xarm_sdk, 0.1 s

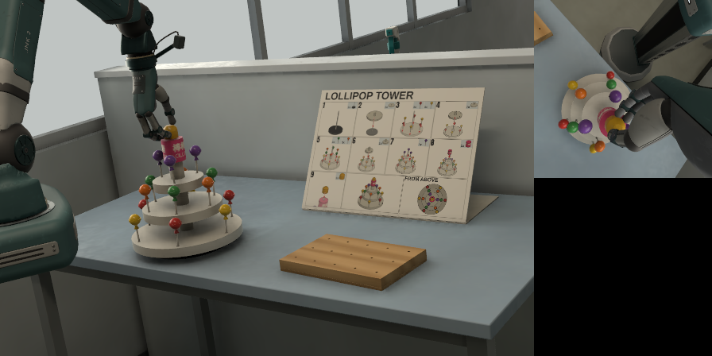R 424 364 278, 48 36 -80, -64 -48 -60, 22, tips 15 31 124, 22 66 125, 4 69 125. Base. Camera 30 -1349 598, 32 91 -26, 92 -36 -13
arm.set_servo_cartesian([423.6, 364.5, 277.6, -143.0, 0.0, -53.0])
arm.set_gripper_position(191)
arm.move_thumb(15.1, 31.0, 123.7)
arm.move_index(21.5, 66.3, 124.7)
arm.move_middle(4.2, 68.8, 125.1)
base.move(0.0, 0.0, 0.0)

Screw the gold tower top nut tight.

arm.set_servo_cartesian([423.8, 365.2, 277.4, -143.0, 0.0, -61.5])
arm.set_gripper_position(51)
arm.move_thumb(15.2, 35.1, 122.6)
arm.move_index(21.3, 62.5, 123.7)
arm.move_middle(4.2, 66.7, 124.6)
base.move(-0.1, 0.1, 0.0)
